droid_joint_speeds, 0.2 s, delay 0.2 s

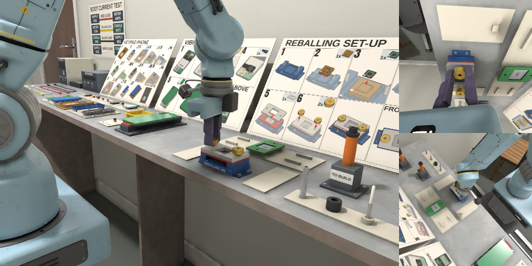R joints 22 19 3 127 -12 40 47, 419 -126 56, 0 0 -100, 97 26 0, 20. Torso joints 412. Camera -29 -548 237, 66 70 -27, 73 -69 2

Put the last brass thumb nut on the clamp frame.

[-0.43, 0.01, -0.55, 0.00, 0.31, -0.05, 1.66, 1.00, 0.000]
